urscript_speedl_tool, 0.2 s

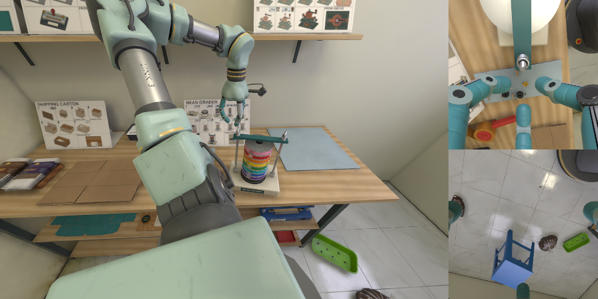R 394 326 -508, 1 100 0, 15 0 99, 140, tips 0 -79 146, 67 39 146, -68 39 147. L 38 294 515, 0 100 0, 33 0 -95, 31, tips 0 24 146, 21 -12 146, -21 -11 146. Base. Head 74 41. Camera 647, 0 66 76, 100 0 0

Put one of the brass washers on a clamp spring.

speedl(in_tool([0.001, -0.001, 0.000, 0.00, 0.00, 0.00]), a=5) # right
rq_move(5) # right
set_thumb([0.000, 0.000, 0.000]) # right
set_index([0.000, 0.000, 0.000]) # right
set_middle([0.000, 0.000, 0.000]) # right
speedl(in_tool([-0.003, 0.000, -0.003, 0.00, 0.00, 0.00]), a=5) # left
rq_move(199) # left
set_thumb([0.000, 0.000, 0.000]) # left
set_index([0.000, 0.000, 0.000]) # left
set_middle([0.000, 0.000, 0.000]) # left
set_base([0.000, 0.000, 0.00])
set_head([0.00, 0.00])
